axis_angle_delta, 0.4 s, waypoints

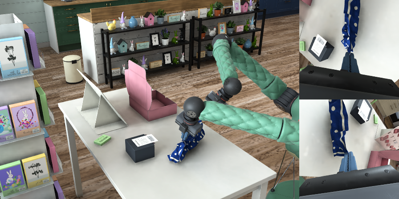R 748 -157 170, 56 -31 -77, 53 -58 62, 2. L 944 -10 173, -4 -41 -91, -39 85 -36, 2. Base. Camera 1584 1091 954, -36 -83 -42, -91 40 -2

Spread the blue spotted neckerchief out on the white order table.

right position: 7.5 1.5 6.7; rotation: 0.10 0.13 0.99 13.7; gripper: 0.0
left position: 3.3 6.1 6.6; rotation: -0.09 -0.08 0.99 18.4; gripper: 0.0
base: 0.0 0.0 0.0
